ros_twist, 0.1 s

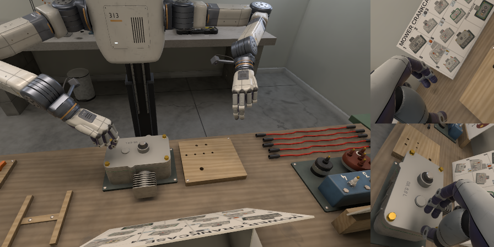R 513 -87 149, 1 5 -100, 24 97 5, 19, tips 15 30 125, 24 64 125, 6 64 125, -10 40 66, -21 40 60. L 490 361 217, 32 10 -94, -87 44 -25, 50, tips 15 -15 124, 24 -79 126, 6 -79 125, -10 -40 66, -21 -39 60. Base. Camera 991 80 604, -76 14 -63, 16 99 3

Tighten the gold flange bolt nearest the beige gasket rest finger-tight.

right_twist: {linear: {x: 0.037, y: 0.004, z: -0.006}, angular: {x: -0.03, y: -0.03, z: 0.74}}
right_gripper: {position: 0.019}
right_thumb: {thumb_x: 0.000, thumb_y: 0.000, thumb_z: 0.000}
right_index: {index_x: 0.000, index_y: 0.000, index_z: 0.000}
right_middle: {middle_x: 0.000, middle_y: 0.000, middle_z: 0.000}
right_ring: {ring_x: 0.000, ring_y: 0.000, ring_z: 0.000}
right_little: {little_x: 0.000, little_y: 0.000, little_z: 0.000}
left_twist: {linear: {x: 0.000, y: 0.000, z: 0.000}, angular: {x: 0.00, y: 0.00, z: 0.00}}
left_gripper: {position: 0.050}
left_thumb: {thumb_x: 0.000, thumb_y: 0.000, thumb_z: 0.000}
left_index: {index_x: 0.000, index_y: 0.000, index_z: 0.000}
left_middle: {middle_x: 0.000, middle_y: 0.000, middle_z: 0.000}
left_ring: {ring_x: 0.000, ring_y: 0.000, ring_z: 0.000}
left_little: {little_x: 0.000, little_y: 0.000, little_z: 0.000}
cmd_vel: {linear: {x: 0.000, y: 0.000}, angular: {z: 0.00}}
